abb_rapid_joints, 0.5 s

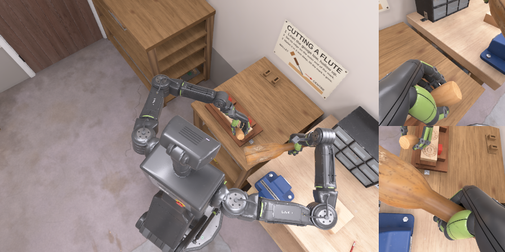R joints 87 65 -72 98 102 -93 -8, 419 -318 1077, -40 -17 -90, 61 68 -40, 0, tips 14 49 120, 22 50 125, 5 37 118, -13 47 122, -27 48 108. L joints 77 29 -87 102 90 -47 37, 407 -66 983, -47 -34 -82, -72 69 12, 32, tips 6 -22 123, 22 -68 125, 5 -70 125, -12 -69 122, -28 -67 109. Torso joints 464. Base. Camera -173 -203 2278, 33 26 -91, 59 -81 -2
T_ROB_R: MoveAbsJ [86.8,65.4,-72.4,97.9,102.4,-93.5,-8.2], vmax, fine, tool0;
T_ROB_R: g_MoveTo 0.0;
T_ROB_R: Set_thumb [14.5,49.2,119.8];
T_ROB_R: Set_index [21.6,49.5,125.1];
T_ROB_R: Set_middle [5.1,36.7,118.3];
T_ROB_R: Set_ring [-12.9,46.6,121.7];
T_ROB_R: Set_little [-27.1,47.6,108.3];
T_ROB_L: MoveAbsJ [76.8,29.2,-87.1,101.7,90.1,-46.6,37.4], vmax, fine, tool0;
T_ROB_L: g_MoveTo 31.8;
T_ROB_L: Set_thumb [5.7,-22.3,123.3];
T_ROB_L: Set_index [22.3,-68.4,124.8];
T_ROB_L: Set_middle [4.7,-69.8,125.5];
T_ROB_L: Set_ring [-12.3,-68.9,121.7];
T_ROB_L: Set_little [-27.5,-67.2,109.2];
Set_torso [463.9];
Set_base [0.0,0.0,0.0];

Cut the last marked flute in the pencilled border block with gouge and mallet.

T_ROB_R: MoveAbsJ [86.7,65.2,-72.2,96.8,103.7,-93.9,-8.6], vmax, fine, tool0;
T_ROB_R: Set_thumb [27.9,83.8,96.0];
T_ROB_R: Set_index [17.5,14.8,102.2];
T_ROB_R: Set_middle [5.8,35.1,116.5];
T_ROB_R: Set_little [-27.0,48.3,108.7];
T_ROB_L: MoveAbsJ [77.3,29.2,-86.7,101.6,90.6,-47.1,37.4], vmax, fine, tool0;
T_ROB_L: g_MoveTo 17.1;
T_ROB_L: Set_thumb [13.2,-58.4,111.1];
T_ROB_L: Set_index [20.4,-49.8,118.6];
T_ROB_L: Set_middle [4.4,-58.7,121.4];
T_ROB_L: Set_ring [-12.1,-61.8,119.9];
T_ROB_L: Set_little [-27.6,-67.9,109.1];
Set_base [0.1,0.1,0.0];
